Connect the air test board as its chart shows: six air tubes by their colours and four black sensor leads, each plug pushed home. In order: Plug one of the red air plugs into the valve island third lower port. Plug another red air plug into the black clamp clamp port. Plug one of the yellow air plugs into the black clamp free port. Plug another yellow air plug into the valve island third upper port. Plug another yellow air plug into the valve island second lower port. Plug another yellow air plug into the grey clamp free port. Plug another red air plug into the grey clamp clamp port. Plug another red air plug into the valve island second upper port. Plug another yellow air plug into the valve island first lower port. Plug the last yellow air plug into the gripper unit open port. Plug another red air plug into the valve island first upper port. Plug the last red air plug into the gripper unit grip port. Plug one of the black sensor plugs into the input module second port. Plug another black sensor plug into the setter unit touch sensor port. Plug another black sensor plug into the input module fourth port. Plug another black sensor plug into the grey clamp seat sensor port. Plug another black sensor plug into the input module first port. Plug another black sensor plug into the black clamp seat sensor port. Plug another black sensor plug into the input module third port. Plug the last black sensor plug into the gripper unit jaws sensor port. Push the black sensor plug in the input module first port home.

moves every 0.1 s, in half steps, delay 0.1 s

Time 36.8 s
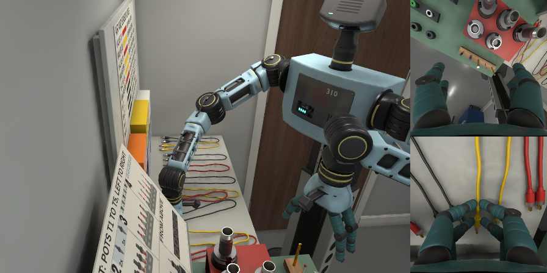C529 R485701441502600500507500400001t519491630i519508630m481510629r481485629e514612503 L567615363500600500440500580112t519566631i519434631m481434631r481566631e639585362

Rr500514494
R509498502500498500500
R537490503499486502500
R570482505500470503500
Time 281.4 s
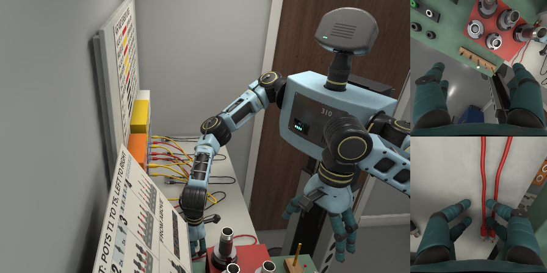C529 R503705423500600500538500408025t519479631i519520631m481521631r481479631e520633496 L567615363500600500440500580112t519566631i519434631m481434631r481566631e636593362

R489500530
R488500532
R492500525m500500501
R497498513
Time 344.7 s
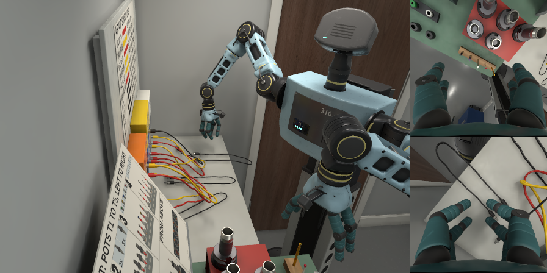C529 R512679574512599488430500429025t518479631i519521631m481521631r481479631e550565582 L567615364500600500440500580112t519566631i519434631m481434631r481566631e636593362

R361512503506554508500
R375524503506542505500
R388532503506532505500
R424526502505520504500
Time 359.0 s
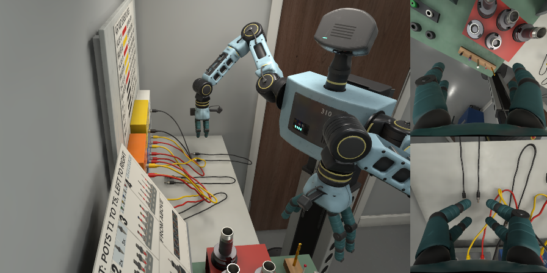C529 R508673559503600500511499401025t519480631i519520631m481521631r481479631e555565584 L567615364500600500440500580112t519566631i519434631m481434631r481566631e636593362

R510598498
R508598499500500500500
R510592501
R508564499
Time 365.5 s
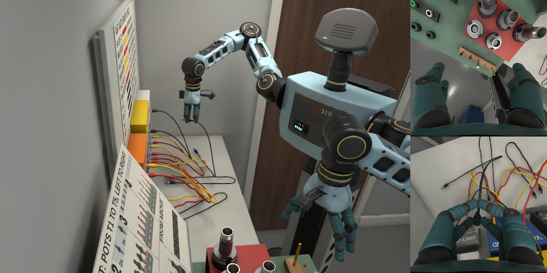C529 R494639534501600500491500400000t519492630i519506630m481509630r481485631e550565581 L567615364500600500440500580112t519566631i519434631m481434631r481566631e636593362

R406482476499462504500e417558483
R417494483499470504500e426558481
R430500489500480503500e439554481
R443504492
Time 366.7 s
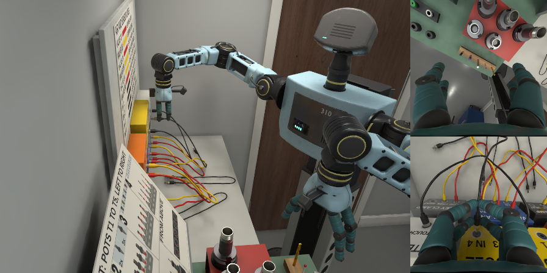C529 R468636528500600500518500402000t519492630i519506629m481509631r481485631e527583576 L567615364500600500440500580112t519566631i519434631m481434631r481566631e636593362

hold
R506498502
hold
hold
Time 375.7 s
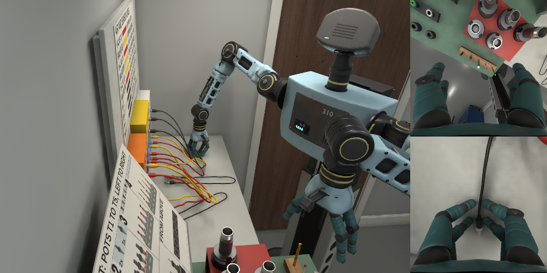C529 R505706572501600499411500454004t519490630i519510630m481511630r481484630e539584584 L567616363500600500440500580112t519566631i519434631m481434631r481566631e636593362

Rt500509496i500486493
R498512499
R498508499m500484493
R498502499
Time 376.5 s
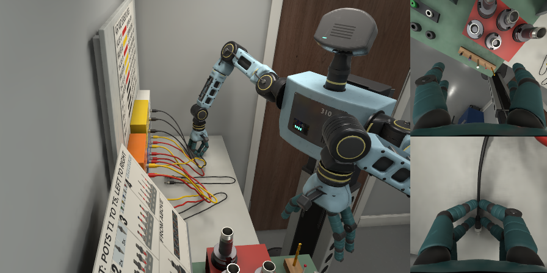C529 R504704572502600497412500453000t519492629i519508629m481511630r481487630e540582584 L566615364500600500440500580112t519566631i519434631m481434631r481566631e636593362

R504478498
hold
hold
hold
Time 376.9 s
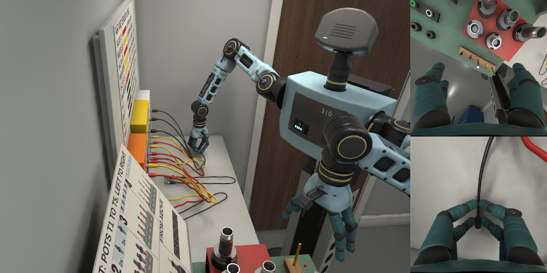C529 R505701572502600497412500453000t519492629i519508629m481511630r481487630e541580585 L567615364500600500440500580112t519566631i519434631m481434631r481566631e636593362

hold
hold
hold
R488464505500476500500r500518492
R471430509502448501500t500507497i500488494m500485493r500517493
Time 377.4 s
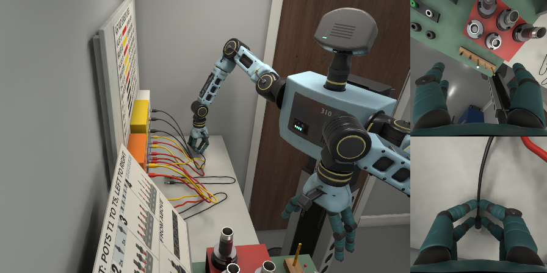C529 R504701572502600497412500453000t519492629i519508629m481511630r481487630e542580585 L567615364500600500440500580112t519566631i519434631m481434631r481566631e636593362

R453410514502424501500i500489495m500486494r500516494
R443410517502414501500t500506497i500490495r500515494
R430422519500408503500m500487494
R422434519500404503500t500506498i500491496
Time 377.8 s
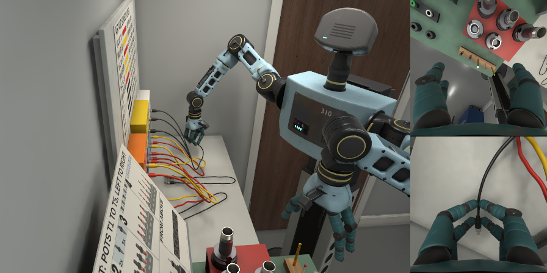C529 R498688574502600498435500424000t519492629i519508629m481511630r481487631e546576586 L567615364500600500440500580112t519566631i519434631m481434631r481566631e636593362

R413446520500406503500m500487495r500514495
R408456517500410503500
R409470510502428504500
R415482506502446504500
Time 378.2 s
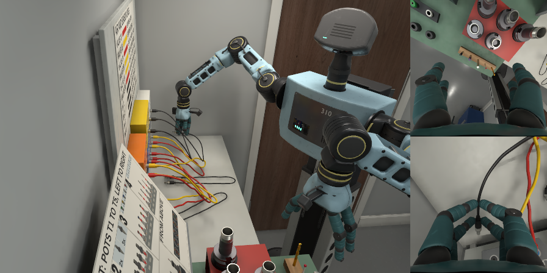C529 R481678578502600499490499400000t519492630i519508629m481511631r481487631e543582586 L567615364500600500440500580112t519566631i519434631m481434631r481566631e636593362

R428494501502466504500
R442500497500482503500
R451506495
R460506494502498501500
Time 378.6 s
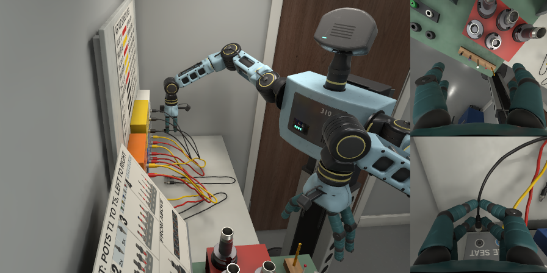C529 R468677578501600499511499401000t519492630i519508630m481511631r481487631e536588583 L567615364500600500440500580112t519566631i519434631m481434631r481566631e636593362

R476504497
hold
hold
R503498500
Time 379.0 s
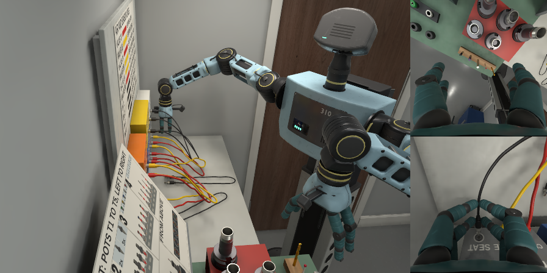C529 R464678577501600500511499401000t519492630i519509630m481511631r481487631e533591582 L566615364500600500440500580112t519566631i519434631m481434631r481566631e636593362

hold
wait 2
R501498498
hold
hold
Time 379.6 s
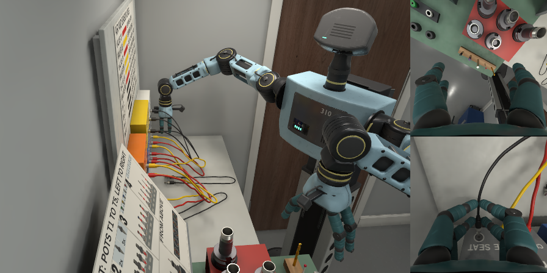C529 R464678577500600500511500401000t519492630i519509630m481511631r481487631e533591582 L567615364500600500440500580112t519566631i519434631m481434631r481566631e636593362

hold
R498496499
R496496499500502503500
R491496498
R490498496500502503500
R490500496
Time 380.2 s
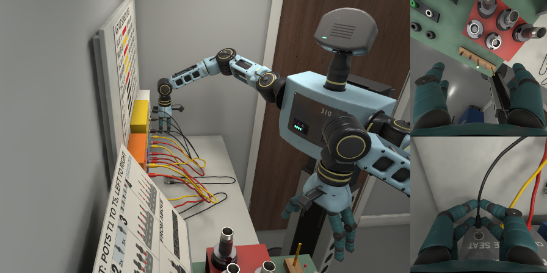C529 R462677577499600500510500401000t519492630i519509630m481511631r481487631e533592582 L567615364500600500440500580112t519566631i519434631m481434631r481566631e636593362

R490502496
R491502498
R493500499
R496500499
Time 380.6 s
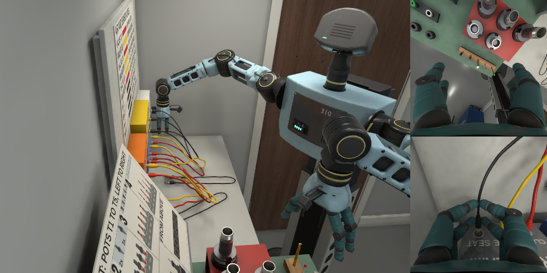C529 R460678576499600500510500400000t519492630i519509630m481511631r481487631e532593581 L567615364500600500440500580112t519566631i519434631m481434631r481566631e636593362

hold
hold
Rt500506497i500489495m500485493r500515493
R497498500t500511495i500482491m500478489r500523489
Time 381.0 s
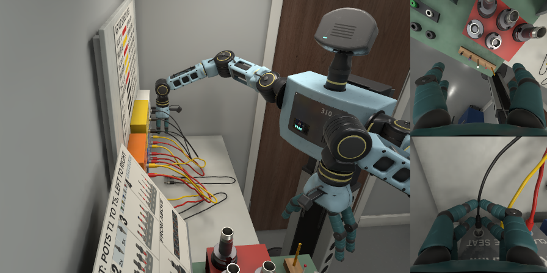C529 R460678576499600500510500400000t519492630i519509630m481511631r481487631e531594581 L567615364500600500440500580112t519566631i519434631m481434631r481566631e636593362

R496498499t500513493i500479488m500475486r500526486
R491500498
R489502498t500513493
R487500499
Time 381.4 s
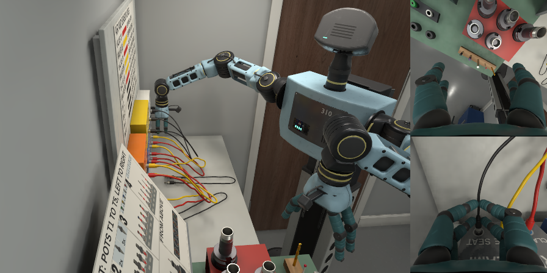C529 R459678576499600500510500400000t519492629i519508629m481511631r481488631e531594580 L567615364500600500440500580112t519566631i519434631m481434631r481566631e636593362

R486500498
R483500495
R480500496
R480500498
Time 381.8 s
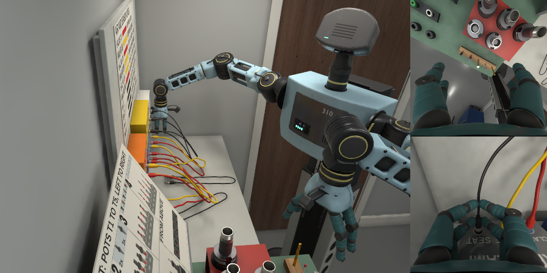C529 R458678576499600500510500400000t519492629i519508629m481511631r481488631e529596579 L567615364500600500440500580112t519566631i519434631m481434631r481566631e636593362

R483500498
R483500498
hold
R484502497
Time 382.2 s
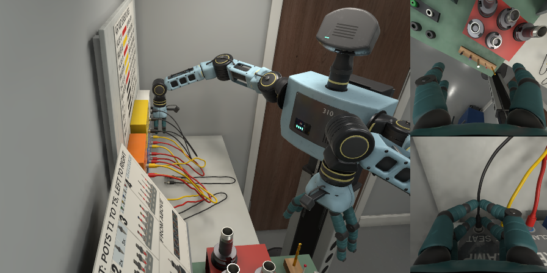C529 R457678576500600500510500400000t519492629i519508629m481511631r481488631e528597578 L568615364500600500440500580112t519566631i519434631m481434631r481566631e636593362

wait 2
R493500499t500512494i500480489m500476487r500524487
R501498498500500500500t500505497i500489494m500486492r500515492
R503498500t500494501i500504500m500501499r500501499
R503496500t500488501i500512501m500509500r500492500
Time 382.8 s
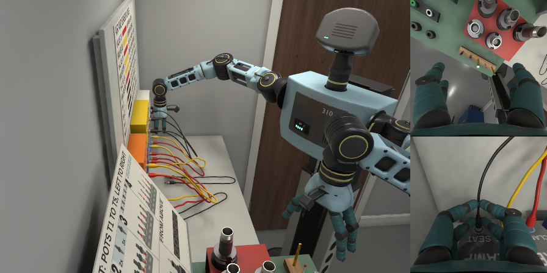C529 R457678576500600500510500400001t519491629i519508629m481511630r481487631e529596579 L567615364500600500440500580112t519566631i519434631m481434631r481566631e636593362

R508484499t500487502i500514502m500510501r500492501
R524472503m500510501r500492500
R560464507t500497501i500505501m500505501r500496500
R596466509m500501500r500499500
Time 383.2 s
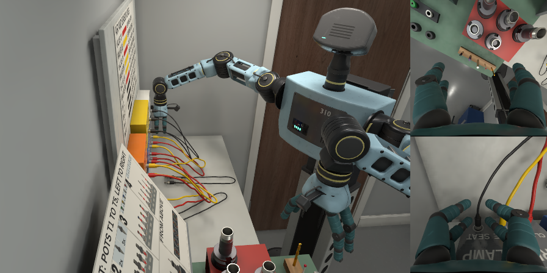C529 R459675576500600500510501401025t519479631i519520631m481520631r481479631e530594580 L566615364500600500440500580112t519566631i519434631m481434631r481566631e636593362

R625480509e586426535
R642496505498500496500
R647516499499500492500
R647532493498500487500
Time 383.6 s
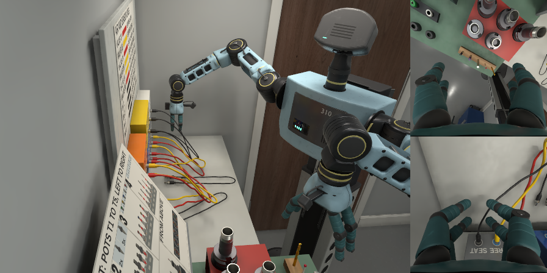C529 R479673578499600501510501401025t519480631i519521631m481521631r481479631e544581586 L567615364500600500440500580112t519566631i519434631m481434631r481566631e636593362

R645542489499500486500
R645548489499502486500
R645548489500502484500
R638546488499502486500
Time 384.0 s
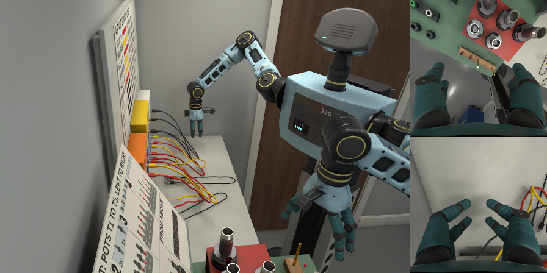C529 R504680576506600501510501400025t519480631i519521631m481521631r481479631e554573587 L567615364500600500440500580112t519566631i519434631m481434631r481566631e636593362

R599530491499500489500
R552516495
hold
hold
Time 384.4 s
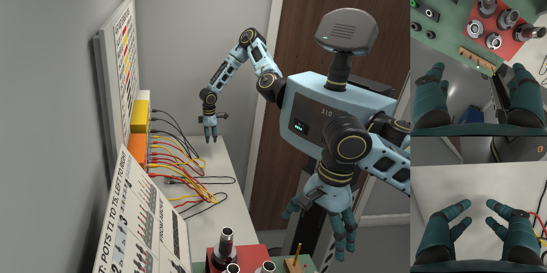C529 R519685575512599501510500400025t519480631i519521631m481521631r481479631e558570586 L567615364500600500440500580112t519566631i519434631m481434631r481566631e636593362

hold
R503498500
R503494500 L504496501
R503484500e503488503 L503486500e500486500
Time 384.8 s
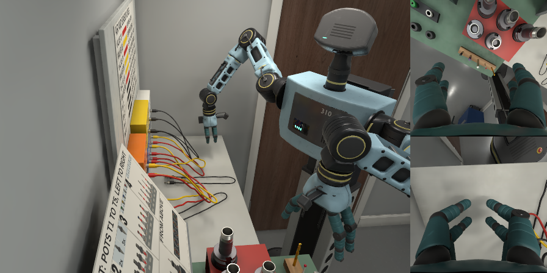C529 R519685575512599501510500400025t519480631i519521631m481521631r481479631e557570586 L567615364500600500440500580112t519566631i519434631m481434631r481566631e636593362

R503470500e502474501 L503470500e500470500
R502456501e502458501 L503454500e500456500
R502442501e506448500 L503442500e497448500
R502438501e506444500 L503438500e497446500
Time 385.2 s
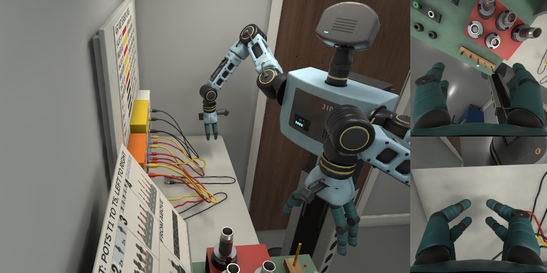C529 R519680575512599501510500400025t519480631i519521631m481521631r481479631e558566587 L567610364500600500440500580112t519566631i519434631m481434631r481566631e636589362

R503438500e504444498 L503440500e497444500
R503446500e500448500 L503448500e500448500
R503446500e500448500 L503448500e500448500
R503448500e499448502 L502448501e500448500
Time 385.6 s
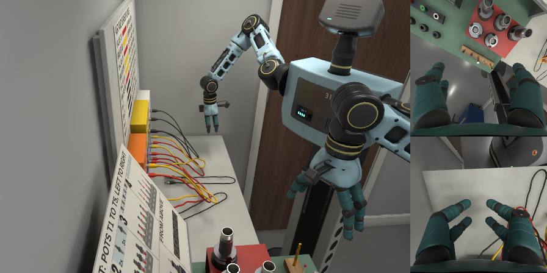C529 R519669575512599501510500400025t519480631i519521631m481521631r481479631e559556586 L567600364500600500440500580112t519566631i519434631m481434631r481566631e635580362

R502446501e497446500 L502446501e500446500
R503446500e497446500 L504444501e500446500
R503446500e498446499 L504446501e500446500
R503448500e500450500 L503448500e500450500
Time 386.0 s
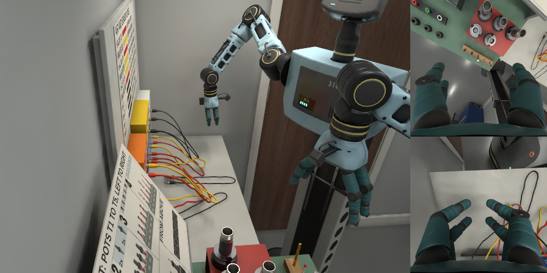C529 R519660575512599501510500400025t519480631i519521631m481521631r481479631e559547586 L567590364500600500440500580112t519566631i519434631m481434631r481566631e635570362

R502454501e496454502 L503454500e500454500
R502466501e490462502 L503466500e503460500
hold
hold
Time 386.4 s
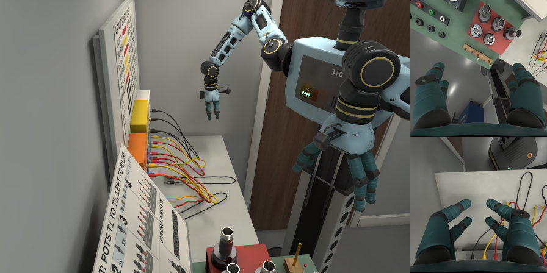C529 R519653575512599501510500400025t519480631i519521631m481521631r481479631e558539587 L567583364500600500440500580112t519566631i519434631m481434631r481566631e635562362

hold
hold
R521522460501500496500t500501500i500499500m500499500r500501500
R540546424501500493500t500505498i500494498m500494498r500506498
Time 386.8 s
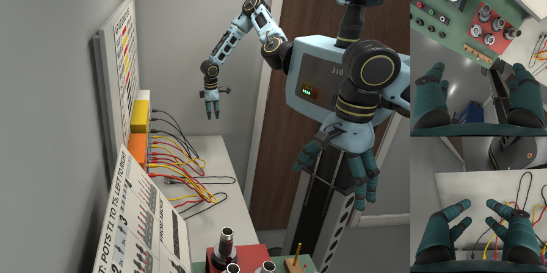C529 R519653575512599501510500400025t519480631i519521631m481521631r481479631e558538587 L567583364500600500440500580112t519566631i519434631m481434631r481566631e636561362

R554564396501500487500t500505500i500495500m500496500r500505500
R558570386501500487500t500503499i500496499m500496499r500504499
R559570384501500487500t500506498i500491497m500491497r500509497
R559570384501502487500t500504501i500497501m500497501r500504501
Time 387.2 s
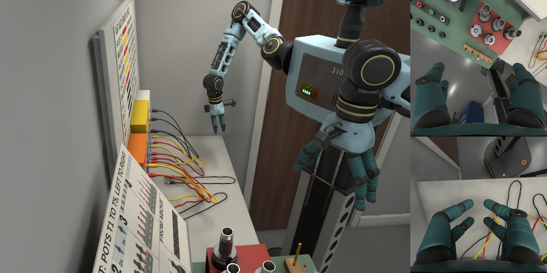C529 R529666555520598502510500400014t519485630i519515630m481515630r481485630e544547585 L567583364500600500440500580112t519566631i519434631m481434631r481566631e636561362

R560570385501502487500t500503501i500498501m500498501
R556570387501502487500t500502501i500500502m500500502r500501502
R550574395499500489500t500503500i500497501m500497501r500503501
R542576404499500492500t500502499i500497499m500498499r500503499
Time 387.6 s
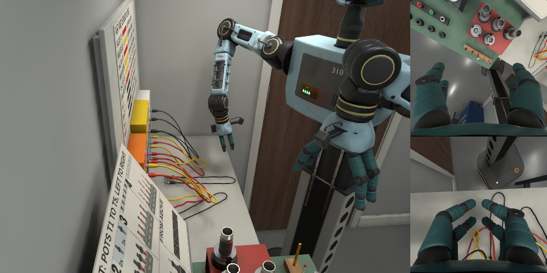C529 R539678536528596503509500400008t519489631i519512631m481513631r481488631e531565581 L567583364500600500440500580112t519566631i519434631m481434631r481566631e636561362

R530580417500500494500t500506498i500491497m500491497r500509496
R520576432t500502500i500497499m500497499r500504499
R511554457t500505498i500491496m500491496r500509496
Rt500497501i500503501m500503501r500497501
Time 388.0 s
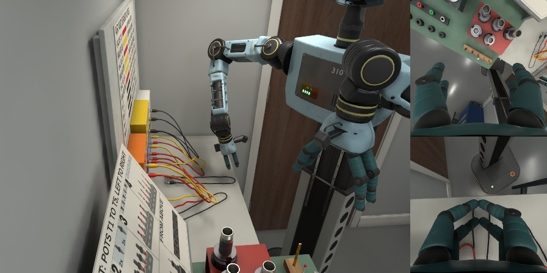C529 R543690524531595503509500400000t519492630i519507629m481508630r481493629e525579574 L567583364500600500440500580112t519566631i519434631m481434631r481566631e636561362

Rt500498501i500502502m500502502r500497502
Ri500503502m500502502
R502500501
hold
